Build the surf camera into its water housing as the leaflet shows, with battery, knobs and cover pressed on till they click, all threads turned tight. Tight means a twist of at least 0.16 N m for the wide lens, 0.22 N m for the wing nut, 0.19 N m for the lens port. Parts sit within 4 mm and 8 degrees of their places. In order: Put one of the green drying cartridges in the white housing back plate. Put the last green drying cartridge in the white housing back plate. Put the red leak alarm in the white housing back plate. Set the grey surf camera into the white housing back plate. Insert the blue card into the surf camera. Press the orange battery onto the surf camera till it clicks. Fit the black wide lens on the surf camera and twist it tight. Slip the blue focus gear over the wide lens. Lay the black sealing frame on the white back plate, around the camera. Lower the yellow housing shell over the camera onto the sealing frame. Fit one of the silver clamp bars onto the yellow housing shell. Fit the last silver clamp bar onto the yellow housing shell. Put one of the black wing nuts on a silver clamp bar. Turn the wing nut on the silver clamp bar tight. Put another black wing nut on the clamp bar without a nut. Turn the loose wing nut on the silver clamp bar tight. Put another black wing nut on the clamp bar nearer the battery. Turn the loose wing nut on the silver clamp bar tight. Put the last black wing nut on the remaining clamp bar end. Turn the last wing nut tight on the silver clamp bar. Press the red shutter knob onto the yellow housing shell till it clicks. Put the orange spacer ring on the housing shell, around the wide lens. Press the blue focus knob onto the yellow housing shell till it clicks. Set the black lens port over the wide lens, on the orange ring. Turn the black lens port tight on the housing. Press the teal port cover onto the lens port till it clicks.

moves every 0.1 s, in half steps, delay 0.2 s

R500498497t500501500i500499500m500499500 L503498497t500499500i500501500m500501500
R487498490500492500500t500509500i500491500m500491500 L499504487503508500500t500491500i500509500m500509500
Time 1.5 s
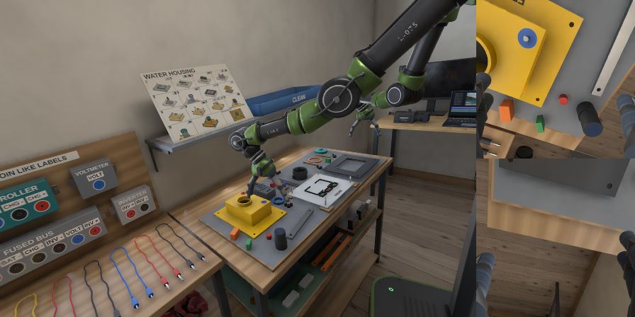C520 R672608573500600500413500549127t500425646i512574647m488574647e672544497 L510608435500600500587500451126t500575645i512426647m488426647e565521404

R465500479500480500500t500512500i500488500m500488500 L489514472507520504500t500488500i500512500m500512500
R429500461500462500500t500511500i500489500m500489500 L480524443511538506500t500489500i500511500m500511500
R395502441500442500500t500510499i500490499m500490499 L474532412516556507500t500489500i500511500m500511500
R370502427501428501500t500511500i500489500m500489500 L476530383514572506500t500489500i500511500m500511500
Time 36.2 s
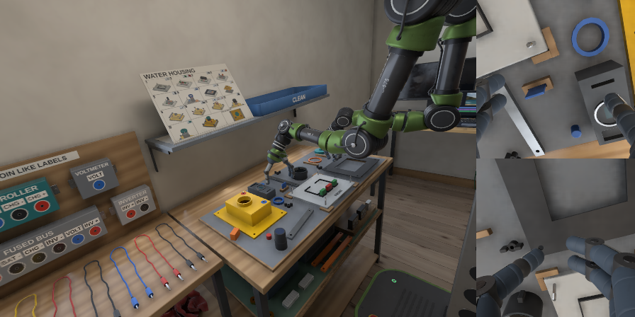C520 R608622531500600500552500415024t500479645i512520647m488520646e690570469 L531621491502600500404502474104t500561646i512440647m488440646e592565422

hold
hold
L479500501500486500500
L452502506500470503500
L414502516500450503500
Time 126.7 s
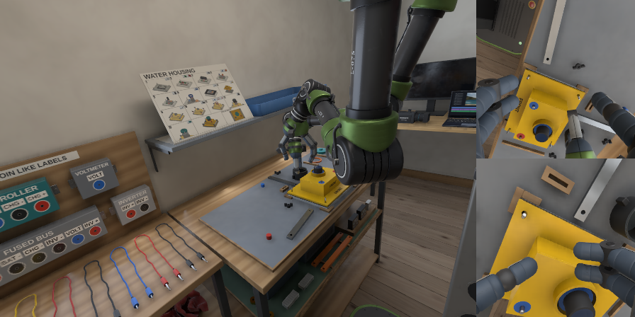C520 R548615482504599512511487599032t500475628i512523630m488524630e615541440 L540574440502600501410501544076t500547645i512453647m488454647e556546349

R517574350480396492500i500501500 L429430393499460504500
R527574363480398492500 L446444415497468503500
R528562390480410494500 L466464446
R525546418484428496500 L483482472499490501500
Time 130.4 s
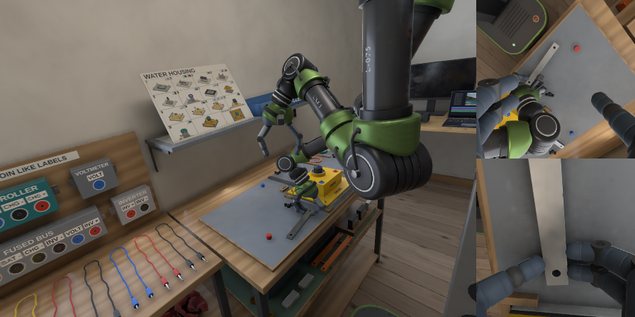C520 R550641444503600497423504564019t500482630i512517631m488517631e604539434 L524558417500600500401500515076t500547645i512453647m488454647e558545341

R500500500t500519486
Ri500482490m500483490
Rt500517489m500482490
hold
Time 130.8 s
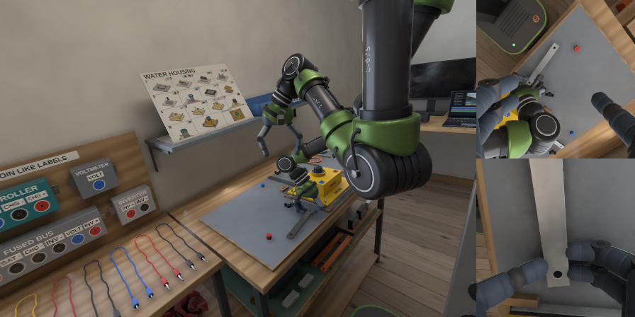C520 R550641444503600497423504564016t500485627i512517630m488517630e604539434 L524558417500600500401500515076t500547645i512453647m488454647e558545341

hold
hold
R501502499
hold
R503500500
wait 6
Rt500517490
hold
hold
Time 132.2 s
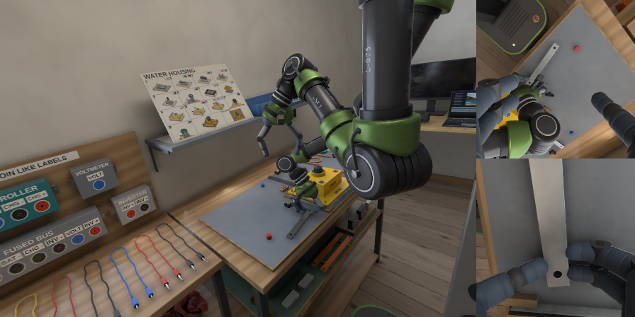C520 R550641444503600497423504564016t500485627i512517630m488517630e604539434 L524558417500600500401500515076t500547645i512453647m488454647e558545341

R501474499
R500452503500494500500
R490444527503472508500
R482456552506442514500
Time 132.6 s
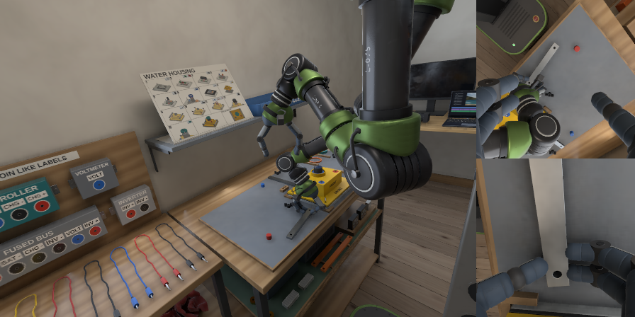C520 R550638444503600497423504563016t500484627i512517631m488517630e606539434 L524559417500600500401500515076t500547645i512453647m488454647e558545341

R472466579504416518500
R466470591503400517500
R462468595501394516500
R463464593501390513500
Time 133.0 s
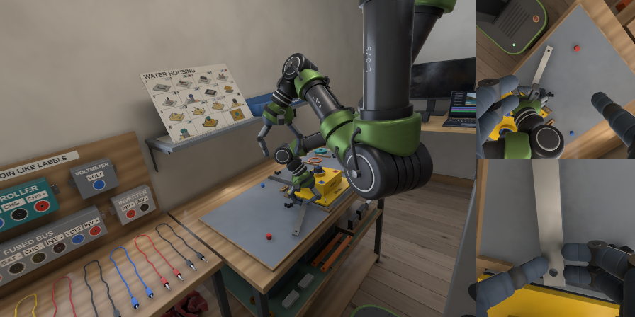C520 R546632454495600499405496530013t500484628i512514630m488514629e606539434 L525558417500600500401500515076t500547645i512453647m488454647e558545341

R473462592501388504500
R486460591501388496500
R506466588501396484500
R524476581501410476500
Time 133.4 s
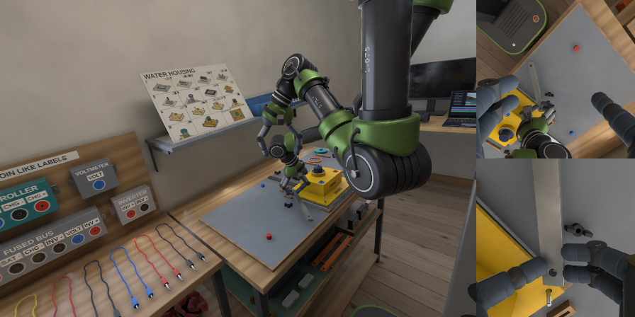C520 R541627469492600495405491470013t500484629i512513630m488513629e603538437 L524559417500600500401500515076t500547645i512453647m488454647e558545341

R526486557501440479500
R518492532501468487500
R509496511
R504498501501496499500t500519487m500487492
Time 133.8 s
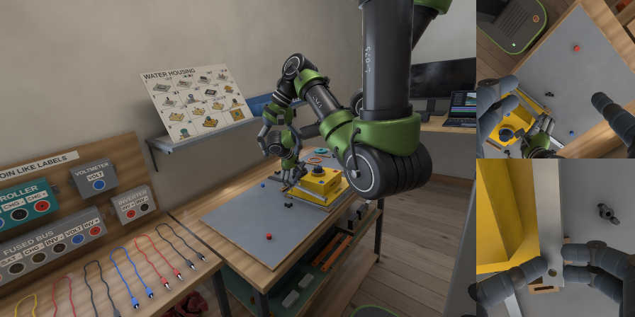C520 R544624480505600494424500435013t500484629i512513630m488513629e601537439 L524559417500600500401500515076t500547645i512453647m488454647e558545341

hold
hold
R501500499
R501504499
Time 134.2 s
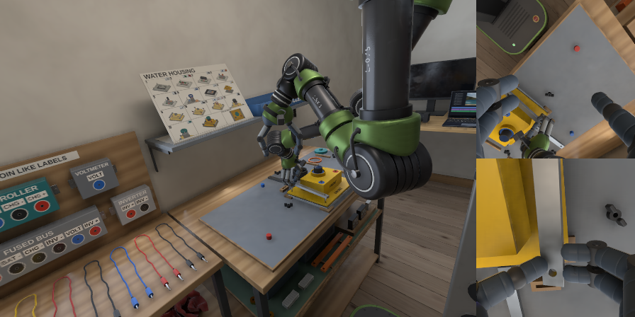C520 R544624480506600495425501434013t500484629i512513630m488513629e602537439 L524558417500600500401500515076t500547645i512453647m488454647e558545341

R501510499
R501516499
R503514500
hold
hold
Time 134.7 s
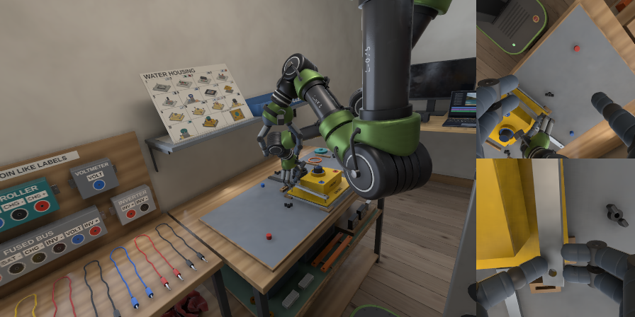C520 R544626480506600495425501434013t500484629i512513629m488513629e600536440 L524558417500600500401500515076t500547645i512453647m488454647e558545341

R501500499
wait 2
R500500497501498499500
R497504497500496494500
R494508497501494490500
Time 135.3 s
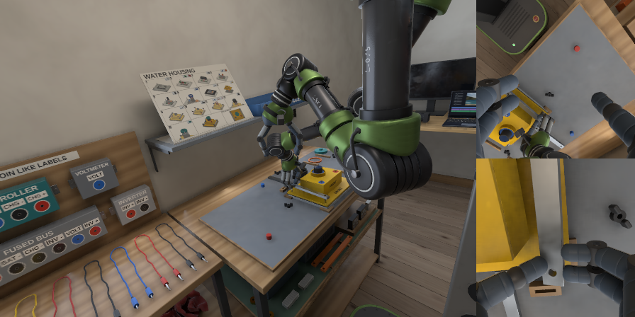C520 R544626480506600495425501434013t500484629i512513629m488513629e600536440 L524558417500600500401500515076t500547645i512453647m488454647e558545341

R494510497501494487500
R497510497501494490500
R499510499m500487493
R500510500
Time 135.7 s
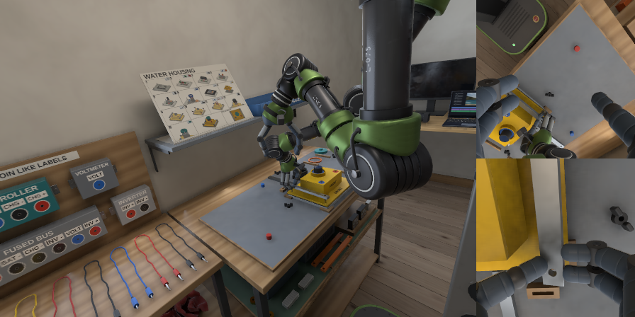C520 R544628480512599495427506432013t500484629i512513629m488513629e594533441 L524558417500600500401500515076t500547645i512453647m488454647e558545341

R501498499
hold
hold
hold
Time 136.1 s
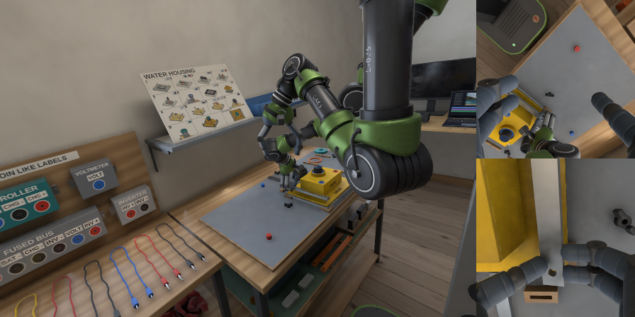C520 R543629480514599496428507431013t500484629i512513629m488513629e593532442 L524559417500600500401500515076t500547645i512453647m488454647e558545341

hold
hold
R500496500
R500494500
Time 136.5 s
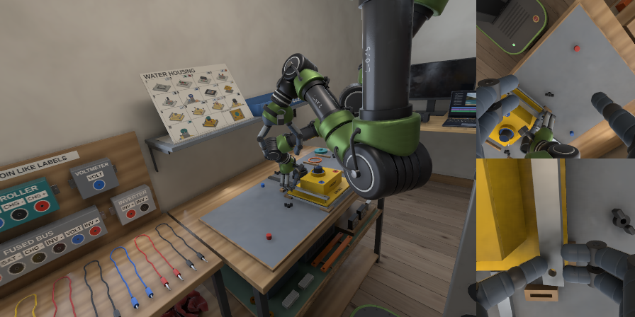C520 R543628480513599496428507431013t500484629i512513629m488513629e594533441 L524558417500600500401500515076t500547645i512453647m488454647e558545341

R500490500t500519486i500486492m500488494
R499494501497500497500
R499498501497500494500
R500504503
R500508503
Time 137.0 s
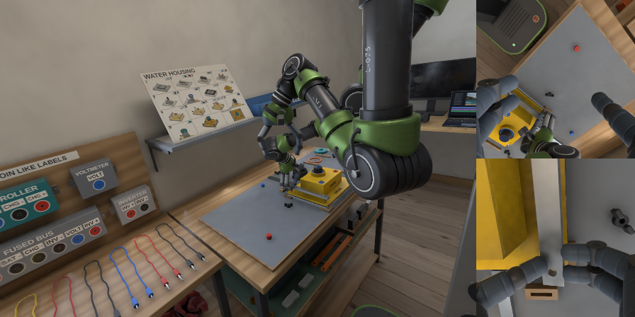C520 R543628480514599495428507431013t500484629i512513630m488513629e593532442 L525558417500600500401500515076t500547645i512453647m488454647e558545341

R499510501
R499510501
R499510501
R499512501
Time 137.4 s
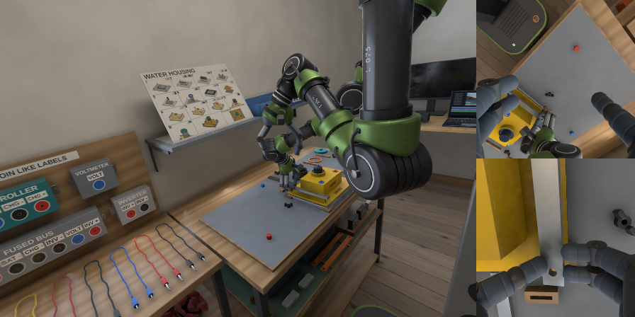C520 R543629480516599495428508431013t500484629i512513629m488513629e590530443 L524558417500600500401500515076t500547645i512453647m488454647e558545341

R499512501
R500512503
R501498499
R500498500
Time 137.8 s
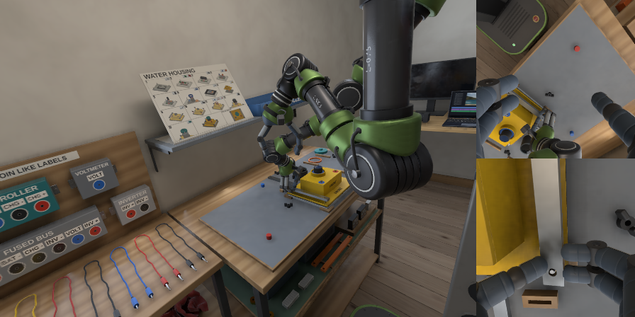C520 R543631480516599495428508431013t500484628i512513629m488513629e587528444 L525558417500600500401500515076t500547645i512453647m488454647e558545341

hold
hold
hold
hold
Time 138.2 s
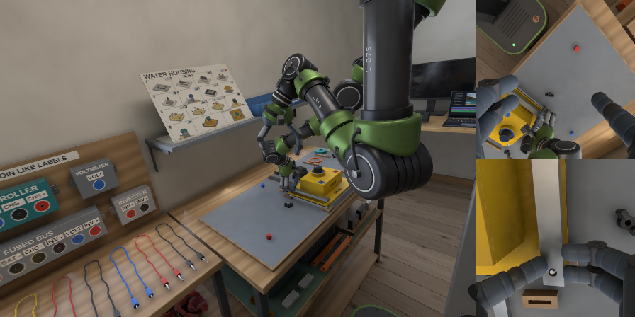C520 R543631480516599495428508431013t500484628i512514630m488514629e588529444 L524559417500600500401500515076t500547645i512453647m488454647e558545341

hold
R497498503
hold
R496498501499500501500
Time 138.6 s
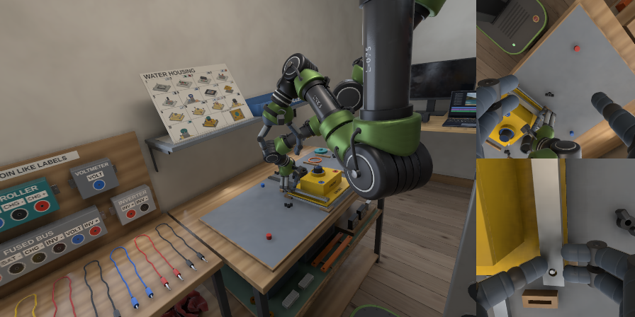C520 R543631480516599495428508431013t500484628i512514630m488514629e588529444 L524558417500600500401500515076t500547645i512453647m488454647e558545341

hold
R497500500
R499500499
hold
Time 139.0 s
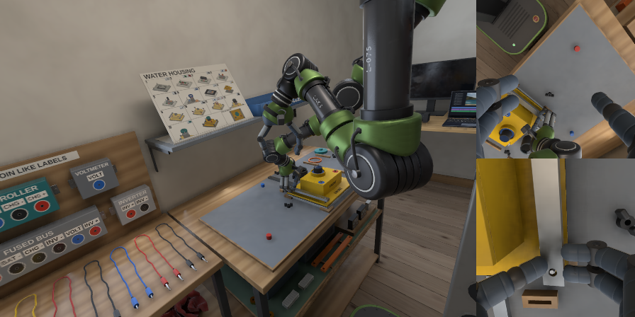C520 R543631480516599494428507431013t500484628i512513630m488513629e588528444 L525558417500600500401500515076t500547645i512453647m488454647e558545341

R501500499500502500500t500519485m500488495
hold
R503502500500500500500
hold
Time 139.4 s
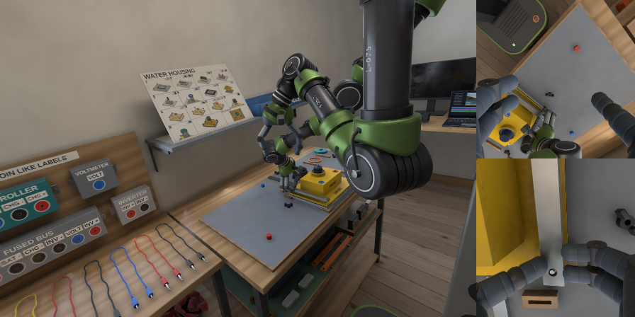C520 R543631480516599494428508431013t500484628i512514630m488514630e588529444 L524558417500600500401500515076t500547645i512453647m488454647e558545341

R503502503
hold
R501502504
R499502504
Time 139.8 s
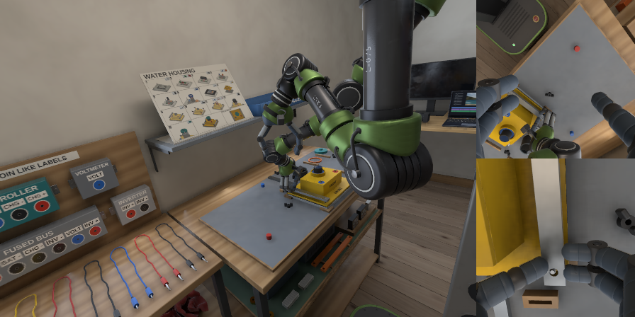C520 R543631480516599494428508431013t500485627i512514630m488514630e588528444 L524558417500600500401500515076t500547645i512453647m488454647e558545341

hold
R497502503t500518487i500484490
R497504503
R499504501
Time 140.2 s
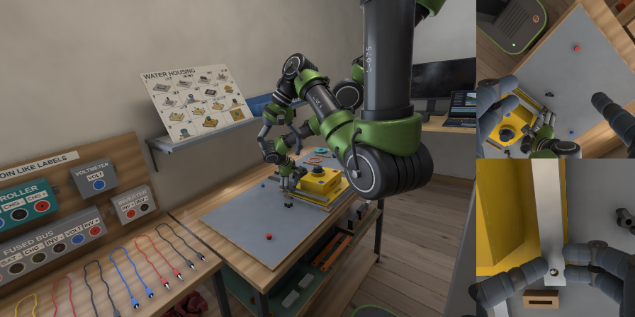C520 R543631480516599494428508431013t500485627i512514630m488514630e587528444 L525558416500600500401500515076t500547645i512453647m488454647e558545341

hold
R500500500500500500500
hold
hold
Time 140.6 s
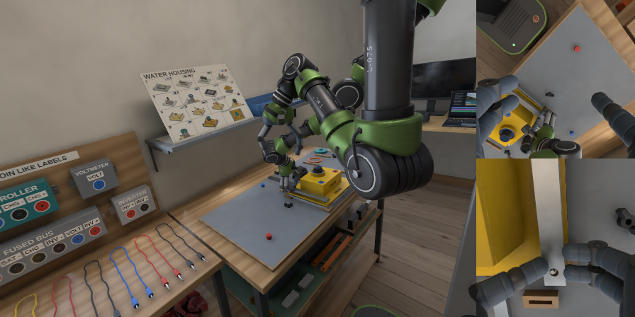C520 R543631480516599495428508431013t500485627i512514630m488514630e587528444 L525558417500600500401500515076t500547645i512453647m488454647e558545341

hold
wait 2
R500496500499498501500
R500492500
R500488500497500500500
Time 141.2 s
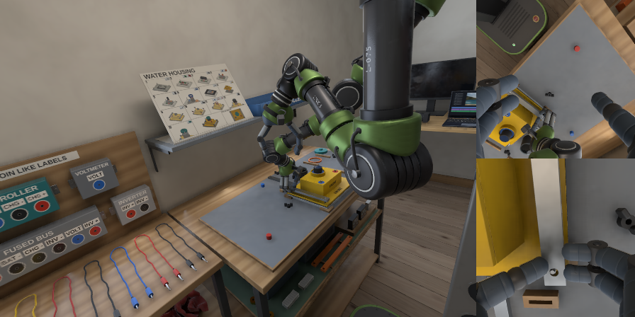C520 R543631480516599495428508431013t500485627i512514630m488514630e587528444 L525558417500600500401500515076t500547645i512453647m488454647e558545341

R503484500497500500500
R503482500497500500500
R504480499496500501500
R504482499
